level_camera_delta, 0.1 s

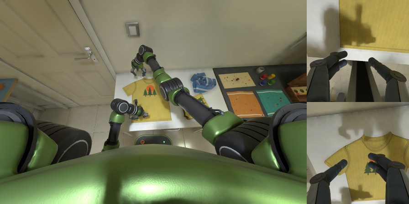R -122 714 579, 0 100 0, 100 0 6, 50, tips 0 -34 145, 12 32 147, -12 32 147. L -101 714 198, 0 100 0, 100 0 6, 50, tips 0 34 145, 12 -33 146, -12 -33 146. Base. Head 0 66. Camera 1620, 0 91 40, 100 0 0

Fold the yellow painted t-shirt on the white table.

R500528500500500500501t500500500i500500500m500500500 L500528500500500500501t500500500i500500500m500500500 B500500500
